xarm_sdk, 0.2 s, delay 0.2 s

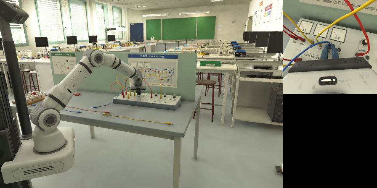R 671 454 75, 22 62 -75, 94 -33 1, 11. Base. Camera 260 -1012 525, 27 92 -29, 96 -29 -3
arm.set_servo_cartesian([670.7, 453.9, 74.6, 179.3, -41.3, 71.2])
arm.set_gripper_position(81)
base.move(0.0, 0.0, 0.0)

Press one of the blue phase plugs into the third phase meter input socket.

arm.set_servo_cartesian([670.3, 454.5, 62.0, 179.5, -41.1, 71.1])
arm.set_gripper_position(0)
